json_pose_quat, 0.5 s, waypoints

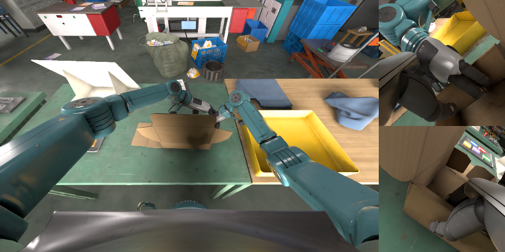R 462 -98 837, -20 0 -98, 0 100 0, 4, tips 15 36 124, 21 56 126, 4 56 123. L 522 -75 889, 0 -25 -97, 3 97 -25, 33, tips 15 -23 124, 21 -71 125, 4 -72 124. Base. Head 0 54. Camera 129 0 1378, 58 0 -81, 0 -100 0
{"right": {"position": [0.462, -0.098, 0.837], "rotation": [0.100, 0.001, -0.995, 0.002], "gripper": 0.004, "thumb": [0.015, 0.036, 0.124], "index": [0.021, 0.056, 0.126], "middle": [0.004, 0.056, 0.123]}, "left": {"position": [0.522, -0.075, 0.889], "rotation": [0.002, 0.016, 0.992, -0.126], "gripper": 0.033, "thumb": [0.015, -0.023, 0.124], "index": [0.021, -0.071, 0.125], "middle": [0.004, -0.072, 0.124]}, "base": [0.000, 0.000, 0.000], "head": [0.001, 0.950]}

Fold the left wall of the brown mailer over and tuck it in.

{"right": {"position": [0.464, -0.098, 0.835], "rotation": [0.104, 0.001, -0.995, 0.001], "gripper": 0.000, "thumb": [0.014, 0.048, 0.120], "index": [0.021, 0.048, 0.122], "middle": [0.004, 0.052, 0.121]}, "left": {"position": [0.519, -0.075, 0.893], "rotation": [-0.004, 0.019, 0.994, -0.106], "gripper": 0.029, "thumb": [0.015, -0.024, 0.125], "index": [0.021, -0.069, 0.125], "middle": [0.005, -0.066, 0.127]}, "head": [-0.001, 0.949]}
